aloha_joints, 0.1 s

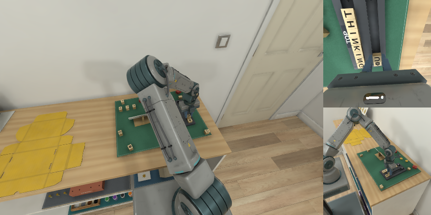R joints -26 49 -55 111 51 45 -62, 520 -145 57, 1 -10 -99, 9 -99 10, 25. Torso joints 508. Base. Camera 2 134 720, 68 -14 -72, -20 -98 0
[-0.448, 0.863, -0.956, 1.944, 0.884, 0.780, -1.074, 0.23, 0.508, 0.000, 0.000, 0.000]

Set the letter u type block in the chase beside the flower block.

[-0.454, 0.873, -0.959, 1.941, 0.877, 0.783, -1.064, 0.14, 0.508, 0.000, 0.000, 0.000]
